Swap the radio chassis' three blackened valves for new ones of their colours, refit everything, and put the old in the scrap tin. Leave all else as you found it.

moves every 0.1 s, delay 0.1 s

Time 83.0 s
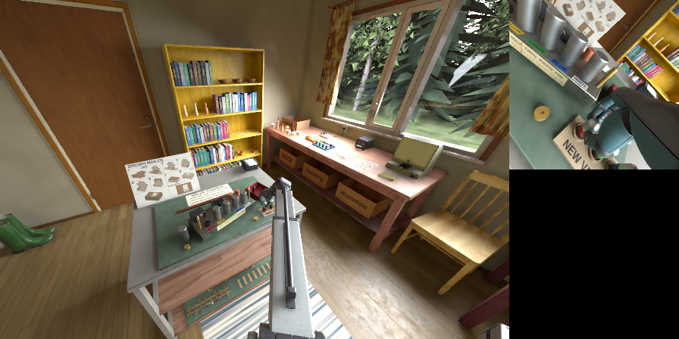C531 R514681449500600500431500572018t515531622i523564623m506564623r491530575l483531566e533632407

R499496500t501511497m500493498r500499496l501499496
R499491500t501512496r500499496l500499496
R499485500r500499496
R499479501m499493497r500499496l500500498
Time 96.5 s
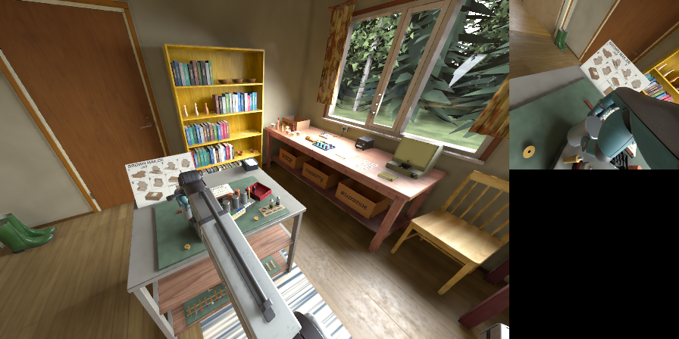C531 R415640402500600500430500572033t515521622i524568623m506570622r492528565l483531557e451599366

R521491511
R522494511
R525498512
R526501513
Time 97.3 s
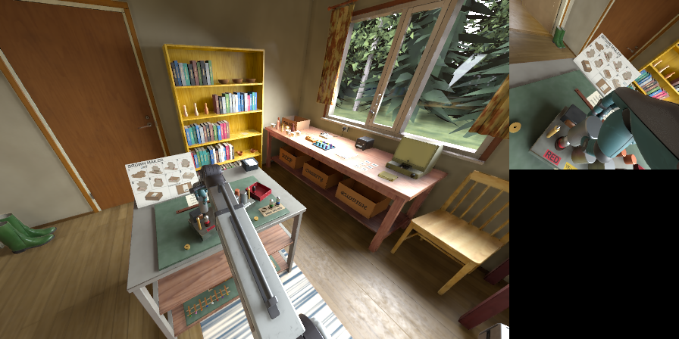C531 R433640411500600500430500571033t515521622i524568623m506570622r492528565l483531557e466597373

R501510501
hold
hold
hold
R499508501
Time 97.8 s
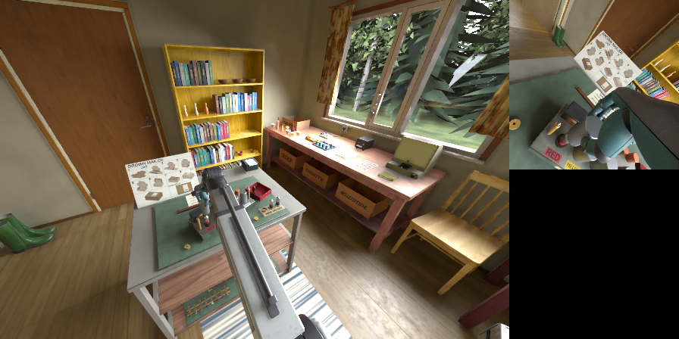C531 R434643411500600500430500572033t515521622i524568623m506570622r492528565l483531557e467601373

R498514500500501500500
R498520500
R498525500
R499530501
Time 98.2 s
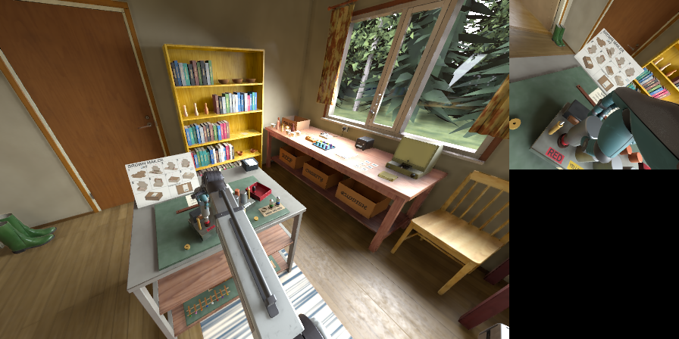C531 R433648411500600500431500572033t515521622i524568623m506570622r492528565l483531557e466605372

R500532501
R501528501
R501521500
R500515501
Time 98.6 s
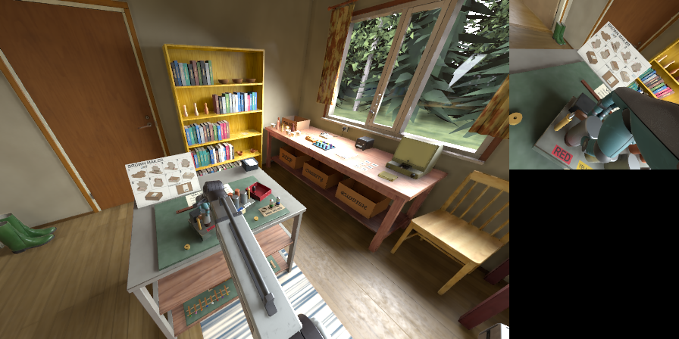C531 R433660411500600500431500572033t515521622i524568623m506570622r492528565l483531557e466615372

R500511501
hold
hold
hold
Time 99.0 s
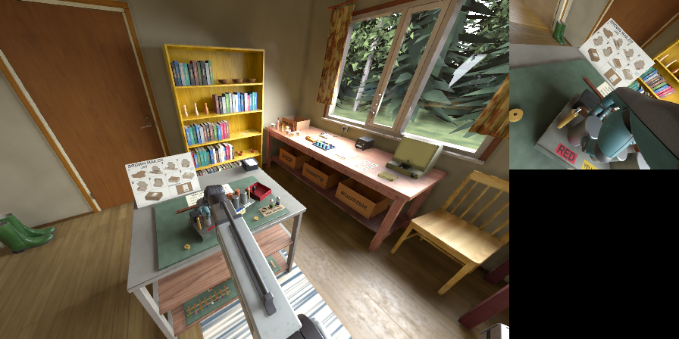C531 R433664411500600500431500572033t515521622i524568623m506570622r492528565l483531557e466619372

R500503500t504529490i498483496m499485495r499501499l501500501
R500504501t505539484i497478493m499480492
R500504501t505539483i497477493
R501504501t505541482i497476493m500479492r500500498
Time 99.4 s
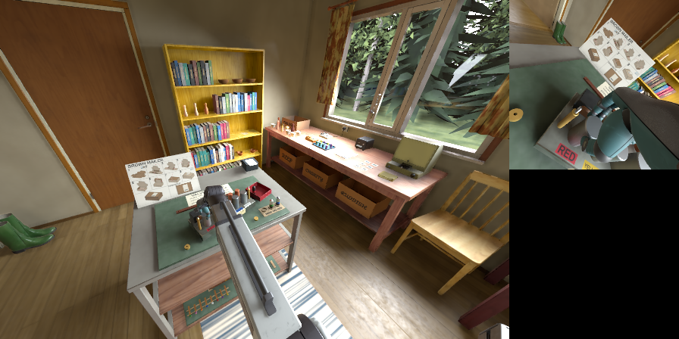C531 R433665411500600500431500572032t515521622i524567623m506569622r492529565l483531557e466619372

R501507500
R500511500m499479491
R500514500
R500517501
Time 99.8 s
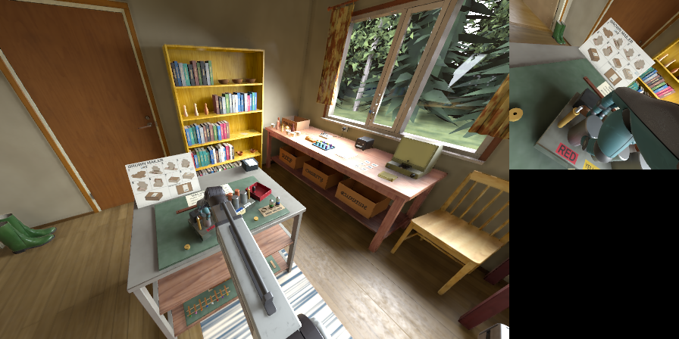C531 R433666411499600500431499572031t515522622i526567623m507569623r492529564l483531557e466620372

R500517501
hold
R500512500
R501507500
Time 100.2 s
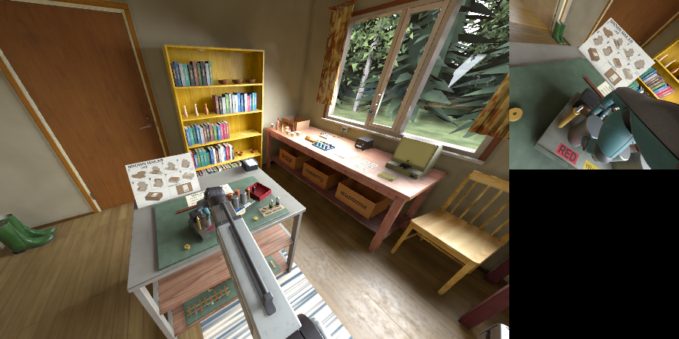C530 R432666412499600501431499572031t515522621i526566623m506569622r492529564l483531557e466621373

R501503500
R500500500
hold
hold
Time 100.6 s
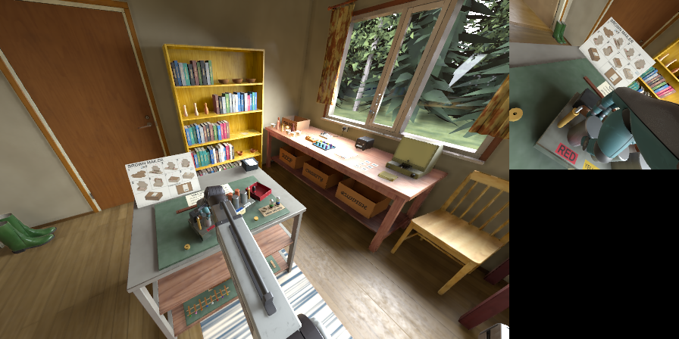C531 R433665411500600500431500572031t515522622i526566623m506569622r492529564l483531557e466619372

R500501500500499500500t504532488i496483495m499484494l501500500
Rt501512497i499494499m500494498r500500499l500500501
Rt500499500i501500500m500501500r500500501l500500501
Ri501500500r500500501l500500501
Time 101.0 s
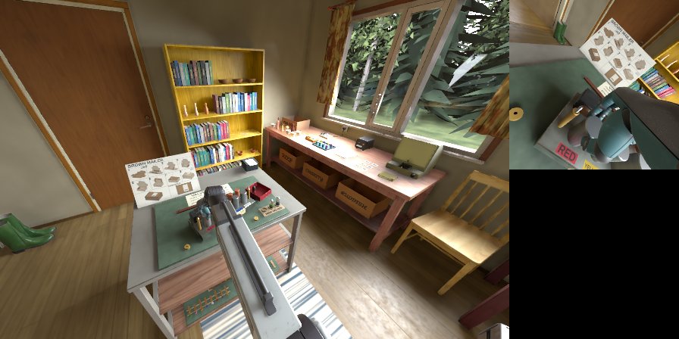C531 R433666411500600500430500572033t515521622i525567623m506570623r492529564l483531557e466619372

Rt500499500i500501500r500500499
Rm500501500r500500499
Rt500498500i500502500m500502500
Rt501495500i499507500m500507500r500500503l500500503
Rt501494500i499511500m500510500r499501507l500499506
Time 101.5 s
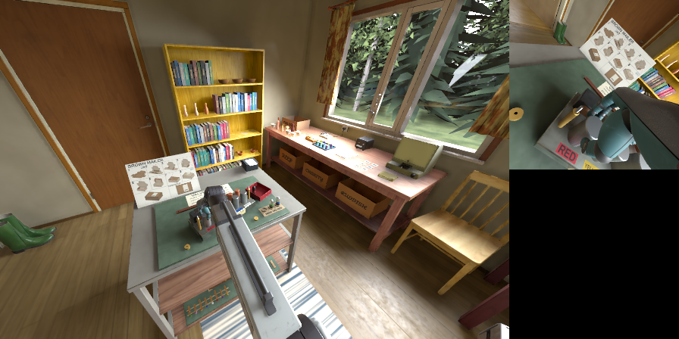C531 R433665411500600500430500572037t514519622i526569623m506573623r492529565l483531557e466619372

R501500501t500494500i498511500m500510500r499501505l500501509
R501496501t500497500m500505500l500501505
R500491501t500499500m500501500r500501503l500501503
R501484502m500499500r500501503l500501502
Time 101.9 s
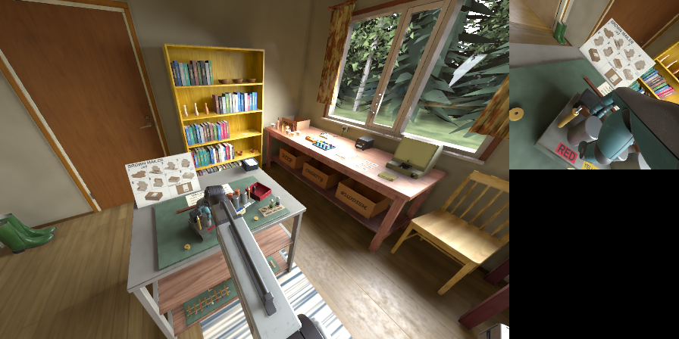C531 R433664411500600500430500572054t515513622i524581624m506583623r492530572l482531564e467619372

R503481503r500501503l500501503
R507483507r500501503
R512488513r500501503l500501502
R518494518l500501502
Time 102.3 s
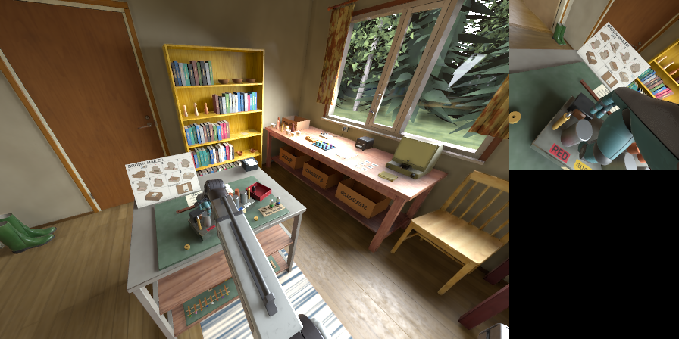C531 R434656412500600500430500572054t515513622i524582623m506582623r492531575l482532566e468612373

R523498523r500500502l500500504
R529501528
R532503531
R532503531
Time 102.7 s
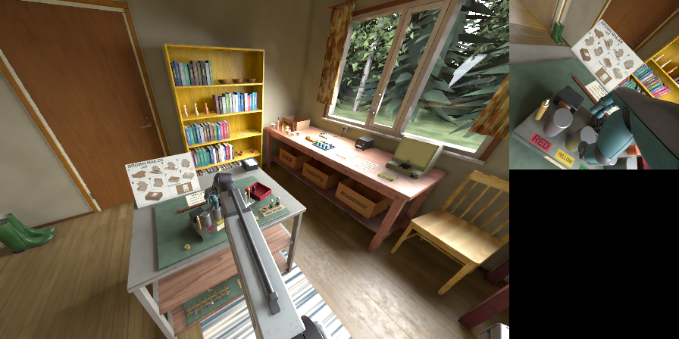C531 R444654422500600500430500572054t515513622i524582623m506582623r492531578l482532570e475610382

R528503527
R520503519
R513502512
R506502506500501499500
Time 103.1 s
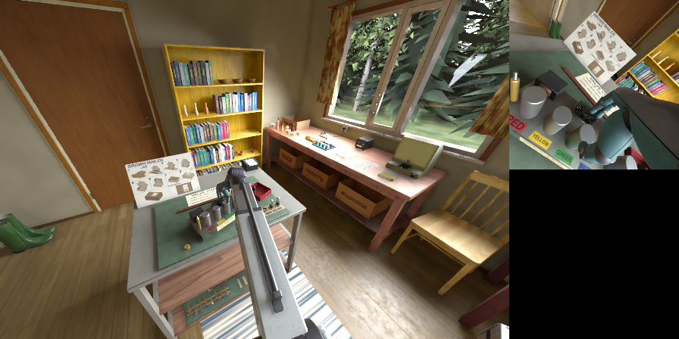C531 R456655433500600500430500571054t515513622i524582623m506582623r492531578l482532571e485611392

hold
hold
hold
hold
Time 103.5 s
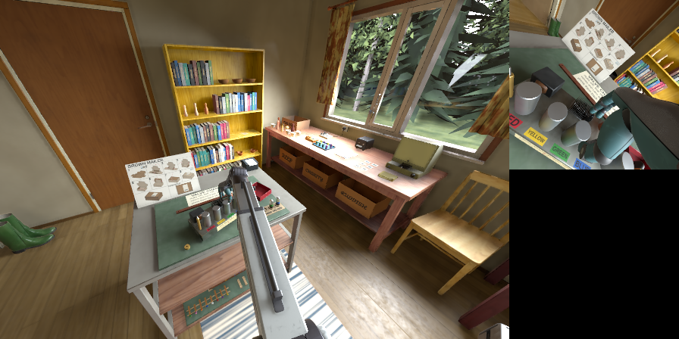C531 R458655434500600500431500572054t515513622i524582623m506582623r492531578l482532571e486611393

R499507501
R499513501
R499519500
R500522500t500501500i500504500m500498500
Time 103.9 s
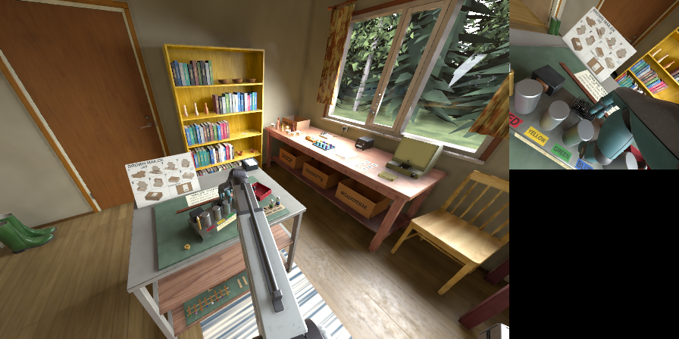C531 R457658434500600500431500572054t515513622i524582623m506582623r492531578l482532571e485613393

R500519501t500505500i500500499m500495500
R500514501i500500499m500495500
R500508500m500495500
R500504500i500497500m500495500
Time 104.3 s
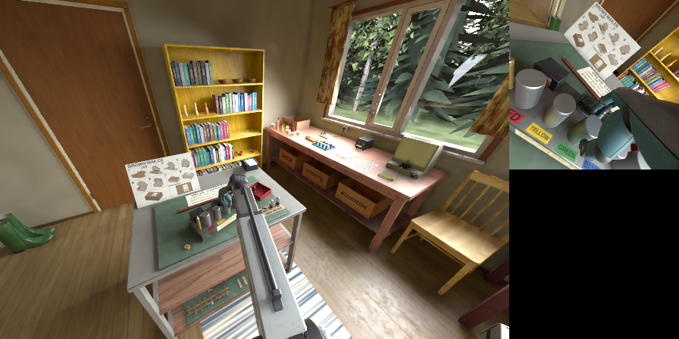C531 R457665434500600500431500572048t515517622i524583623m506578623r492531578l482532571e485619393

Ri500494500m500495500
R500502501i500493500m500495500
Rt500501500i500494500m500499500
Rt500502500i500495500
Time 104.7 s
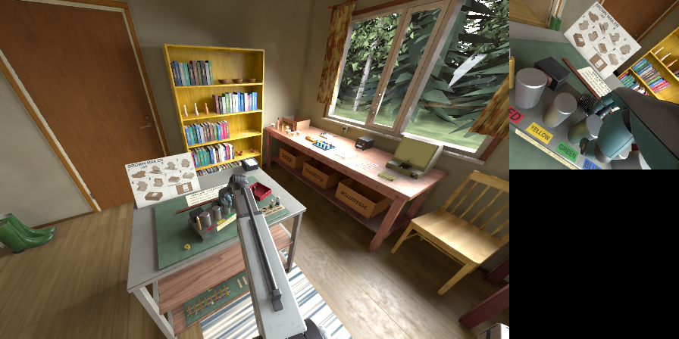C531 R457666434500600500431500572042t515518622i524577623m506573623r492531578l482532571e485619393

Rt500503500i500496500
Rt500504500i500496500
Rt500505500i500497500
Rt500505500i500501500
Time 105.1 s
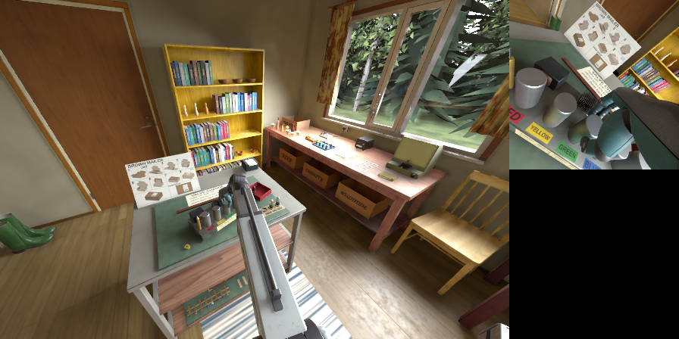C531 R457666434500600500431500572037t515521622i524572623m506574623r492531578l482532571e485619393

Rt500501500i499500500m500498500
Rt501515496i499492499m500490497r500499497l501500498
Rt503530489i498483497m499483494r500499496l501499496
Rt504539481i498478494m499478491r500499496l502499496
R500498501t504538482r500499496l502499496
R500494501t504539481i498478494m500478491r500499496l502500496
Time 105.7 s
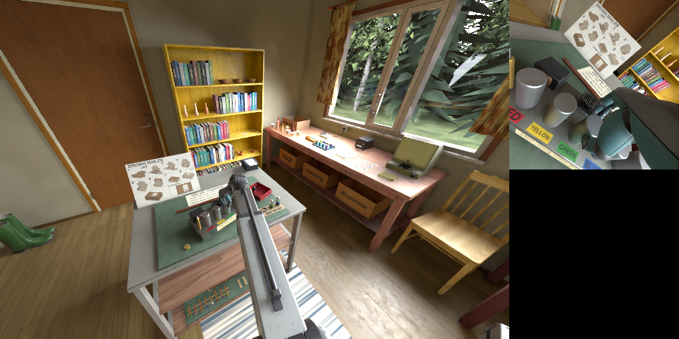C531 R457666434500600500431500572032t516525622i524571623m506572623r492530575l483531567e485619393

R500490501r500499496l501499496
R500490500r500499496l501499496
R500490500r500499496l500499496
R500491501r500499496
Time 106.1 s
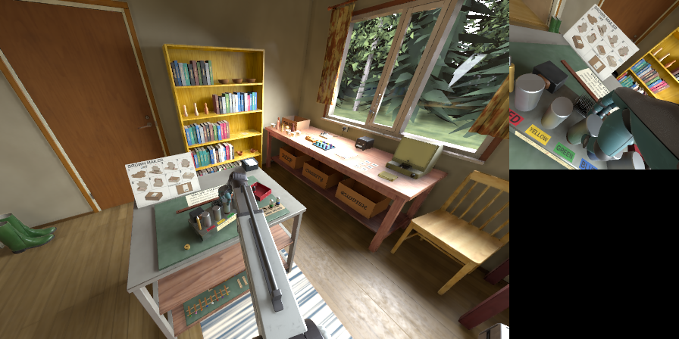C531 R457661434500600500431500572031t516525622i525570623m507572623r492529571l484530561e485616393

R500495501r500499496
Rr500499496l500501499
hold
hold
R500495501t504534485i497482495m498481493r500500497l500501499
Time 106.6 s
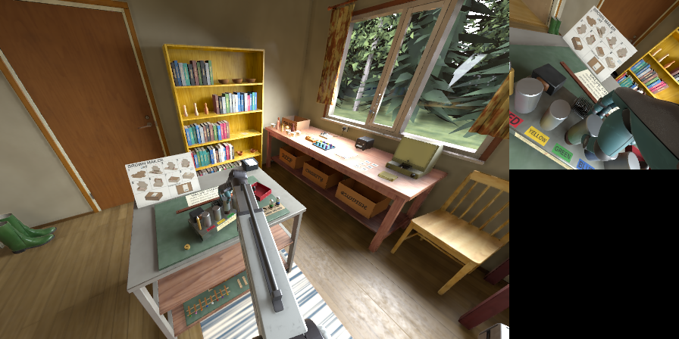C531 R457659434500600500431500572031t515525622i525570623m507572623r492528567l483530558e485614393

R500488501t503530488i497484497m499483495
R500478501t503527490i497486497m499485495
R501471500t503525491i498487497r500501498l501500500
R502472499t502523492i498487497m499486495
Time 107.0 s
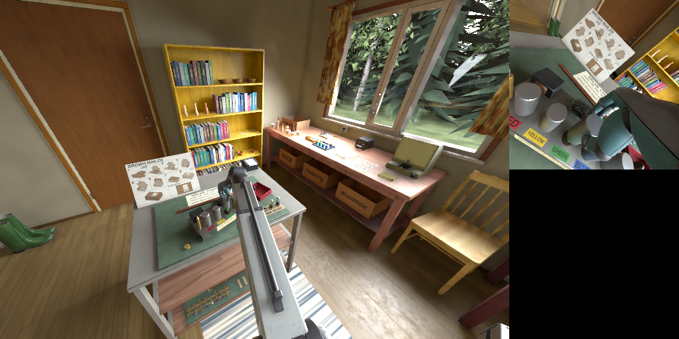C531 R457653434500600500431500572032t516525622i524571623m506572623r492528565l483531557e485609393

R505478498500500501500t502522493m500487496
R509488497t502521493i498488498
R512497494i499489498m500488497
R516508492t502521493
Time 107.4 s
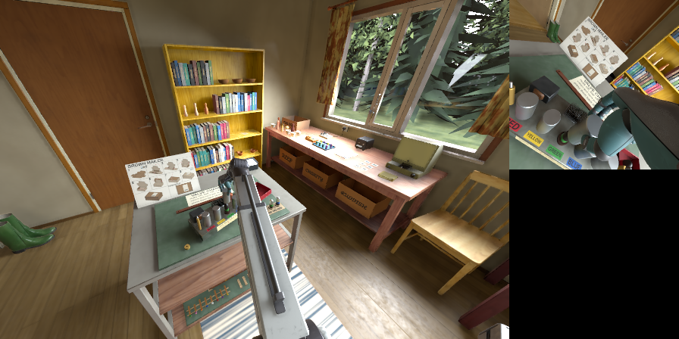C531 R459643433500600500431500572033t516524622i524571623m506572623r493528564l483531556e488601392

R519517490
R522525489
R525532487t502520494
R528538486
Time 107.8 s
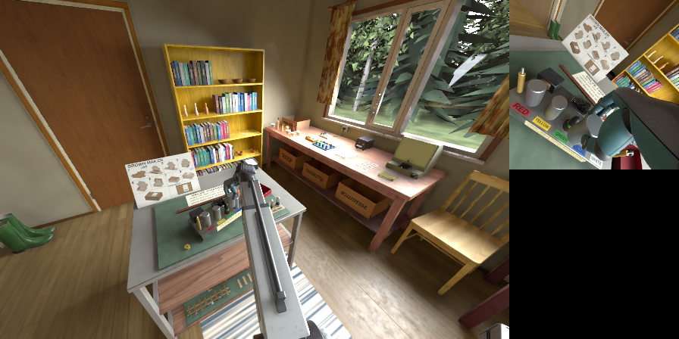C531 R467649428499600500431499572033t516524622i524571623m506572623r493528564l483531556e495606387

R527540486
R525540487i498490498m499489496
R520538490
R512532494500500499500
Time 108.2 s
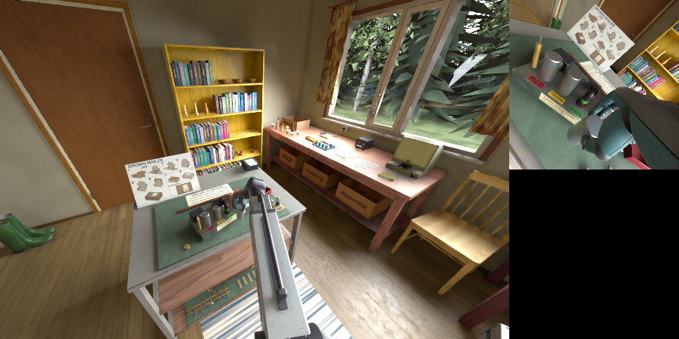C531 R479665422499600500431499572033t516524622i524571623m506572623r493528564l483531556e504620380

R505525498
R501518500
R500512501
R500506501
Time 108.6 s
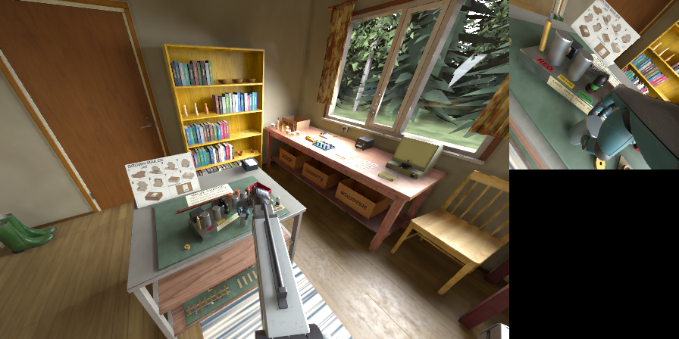C531 R482676420500600500431500572033t516524622i523571623m506572623r493528564l483531556e507628378

hold
R500502500
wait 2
Rt501520494
Rt500510497i500495499m500495498
R500502501500499500500t501500500i500501500m501500500r500500499
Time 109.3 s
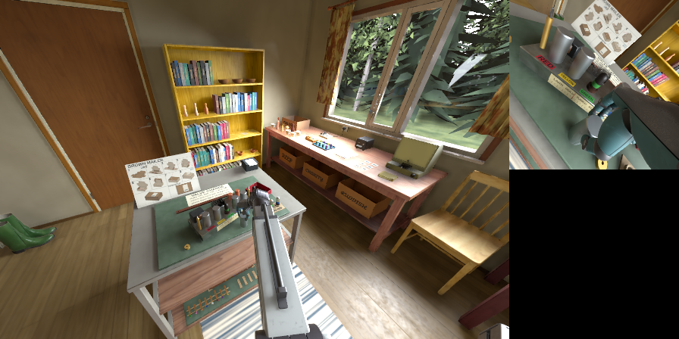C531 R482678420500600500431500572033t516524622i523571623m506572623r493528564l483531556e507629378

Rt500499500m500501500r500500499
Rr499500500
Rt500499500i500501500m499501500r499500500
Rm500501500r500501500
Rt500495500i500505500m500505500r500500501l500500501
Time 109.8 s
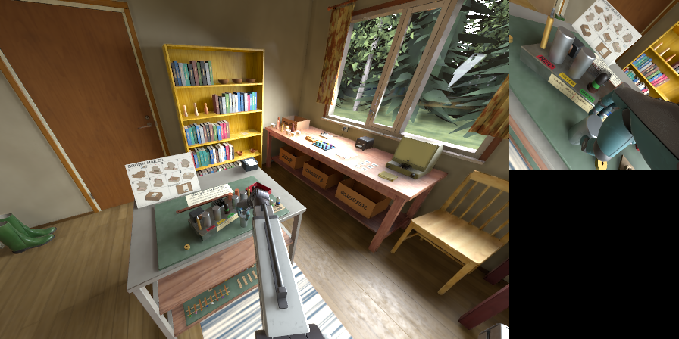C531 R482678421500600500430500571037t516522622i524573623m506574623r492528564l483531556e507629378

Rt500492500i500508500m500508500r500501505l500500502
Rt499492500i500508500m500507500r499501506l499500508
Rt499495500m501503500l500499508
R499498501m501501500r499501504l499501510
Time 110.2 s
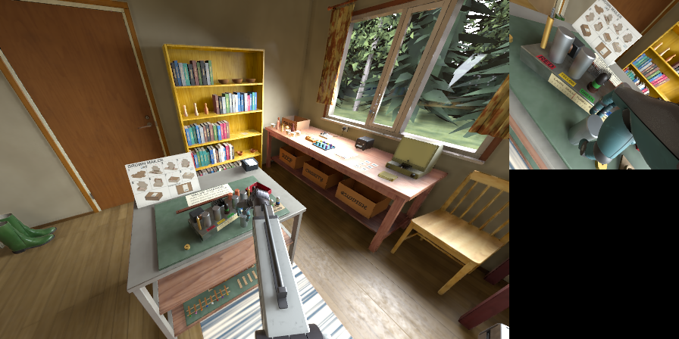C531 R482678420500600500430500571050t516515622i524580623m506581623r492529569l483531559e507629378

R499492501r500501503
R499484501t500504500i500496500m500496500r500501506l500502506
R498476501t500505500i500494500m500495500
R495474503m500495500
